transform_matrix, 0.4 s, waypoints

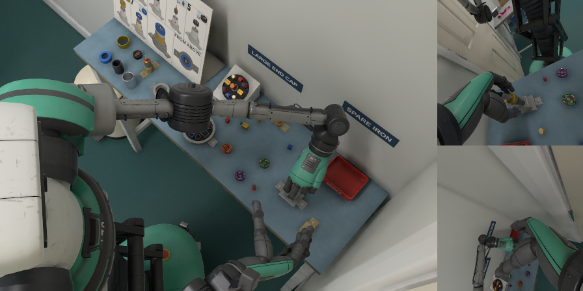R 436 -10 378, 34 92 -22, 80 -40 -44, 96, tips 15 -12 123, 21 106 124, 4 106 125, -13 107 122, -28 104 102. L 528 150 106, 1 0 -100, 63 78 0, 36, tips 15 -21 124, 23 -72 126, 6 -73 126, -10 -40 66, -22 -39 60. Base. Camera 320 -202 1166, 2 41 -91, 99 -11 -3
right matrix: 0.490 0.803 0.338 0.436 0.028 -0.402 0.915 -0.010 0.871 -0.439 -0.220 0.378; gripper: 0.096; thumb: 0.015 -0.012 0.123; index: 0.021 0.106 0.124; middle: 0.004 0.106 0.125; ring: -0.013 0.107 0.122; little: -0.028 0.104 0.102
left matrix: -0.777 0.630 0.007 0.528 0.630 0.777 -0.003 0.150 -0.007 0.002 -1.000 0.106; gripper: 0.036; thumb: 0.015 -0.021 0.124; index: 0.023 -0.072 0.126; middle: 0.006 -0.073 0.126; ring: -0.010 -0.040 0.066; little: -0.022 -0.039 0.060
base: 0.000 0.000 0.000

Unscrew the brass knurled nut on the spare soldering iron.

left matrix: -0.778 0.628 0.006 0.528 0.628 0.778 0.000 0.149 -0.004 0.004 -1.000 0.106; gripper: 0.025; thumb: 0.015 -0.025 0.125; index: 0.023 -0.063 0.126; middle: 0.006 -0.066 0.126; little: -0.021 -0.039 0.060
